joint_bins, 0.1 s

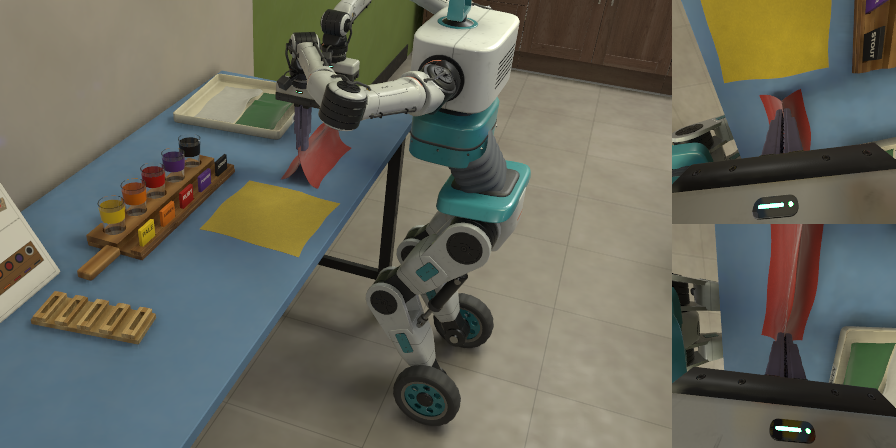R joints 116 -9 -103 86 -62 76 -5, 354 119 98, 0 1 -100, 100 4 0, 2. L joints 122 73 -111 127 103 -93 -36, 346 309 100, 0 0 -100, 100 4 0, 2. Torso joints 285. Base. Camera -395 1803 961, 33 -77 -55, -91 -42 4

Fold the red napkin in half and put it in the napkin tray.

132 129 132 125 132 134 125 0 133 126 132 124 135 121 127 10 128 128 128 128
